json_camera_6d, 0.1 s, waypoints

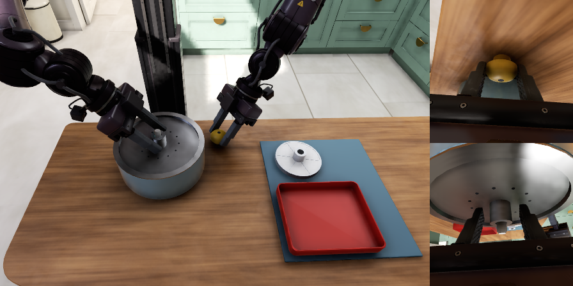R -125 -12 589, 63 54 56, 4 -75 67, 50. L 12 -21 699, -49 76 42, 51 64 -57, 42. Base. Camera 530, 2 -67 -74
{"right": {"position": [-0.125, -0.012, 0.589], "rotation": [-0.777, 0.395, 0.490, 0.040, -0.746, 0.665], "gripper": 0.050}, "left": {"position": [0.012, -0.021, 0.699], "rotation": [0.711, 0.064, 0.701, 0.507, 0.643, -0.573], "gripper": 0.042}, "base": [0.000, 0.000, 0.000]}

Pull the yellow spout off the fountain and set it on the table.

{"right": {"position": [-0.125, -0.011, 0.589], "rotation": [-0.776, 0.393, 0.493, 0.047, -0.744, 0.667], "gripper": 0.050}, "left": {"position": [0.012, -0.019, 0.700], "rotation": [0.711, 0.053, 0.701, 0.514, 0.641, -0.570], "gripper": 0.032}, "base": [-0.001, 0.000, 0.000]}
